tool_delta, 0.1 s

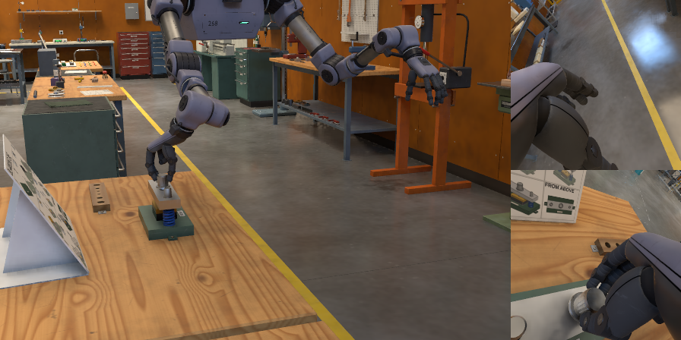R -261 431 1638, 0 100 0, -88 0 47, 26, tips 13 25 124, 22 66 125, 5 65 125, -12 43 56, -28 40 51. L 530 279 1995, 0 100 0, -49 0 87, 96, tips 15 12 123, 26 -105 124, 5 -106 125, -16 -106 122, -40 -102 103. Base. Camera 571, 0 25 97, 100 1 0

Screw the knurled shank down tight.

R500500500500500500505t500497500i500502500m500503500r500499501l500500500 L500500500 B500500500
